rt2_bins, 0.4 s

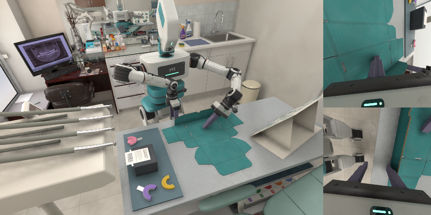R 318 -78 16, 5 5 -100, 99 -16 4, 71. L 478 52 17, -10 -67 -73, -12 -72 68, 0. Base. Camera 1100 -512 742, -75 33 -58, 43 90 -4

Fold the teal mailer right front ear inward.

0 154 130 128 128 128 128 112 128 128 128 128 128 128 254 128 128 128
